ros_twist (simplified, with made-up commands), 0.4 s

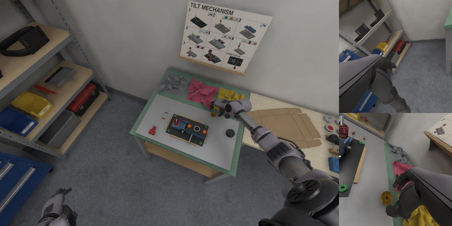R 439 -582 819, 2 0 -100, 100 0 2, 52, tips 15 13 124, 23 80 126, 5 81 125, -11 40 66, -27 38 59. L 456 339 889, 0 0 -100, -100 0 0, 96, tips 15 12 123, 26 -105 124, 5 -106 125, -16 -106 122, -40 -102 103. Base. Head -36 60. Camera 214 -39 1668, 41 -29 -87, -58 -81 0

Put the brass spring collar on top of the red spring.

right_twist: {linear: {x: 0.005, y: 0.020, z: -0.061}, angular: {x: 0.00, y: 0.00, z: 0.00}}
right_gripper: {position: 0.052}
right_thumb: {thumb_x: 0.000, thumb_y: 0.000, thumb_z: 0.000}
right_index: {index_x: 0.000, index_y: 0.000, index_z: 0.000}
right_middle: {middle_x: 0.000, middle_y: 0.000, middle_z: 0.000}
right_ring: {ring_x: 0.000, ring_y: 0.000, ring_z: 0.000}
right_little: {little_x: 0.000, little_y: 0.000, little_z: 0.000}
left_twist: {linear: {x: 0.000, y: 0.000, z: 0.000}, angular: {x: 0.00, y: 0.00, z: 0.00}}
left_gripper: {position: 0.096}
left_thumb: {thumb_x: 0.000, thumb_y: 0.000, thumb_z: 0.000}
left_index: {index_x: 0.000, index_y: 0.000, index_z: 0.000}
left_middle: {middle_x: 0.000, middle_y: 0.000, middle_z: 0.000}
left_ring: {ring_x: 0.000, ring_y: 0.000, ring_z: 0.000}
left_little: {little_x: 0.000, little_y: 0.000, little_z: 0.000}
cmd_vel: {linear: {x: 0.000, y: 0.000}, angular: {z: 0.000}}
head: {pan: 0.00, tilt: 0.00}
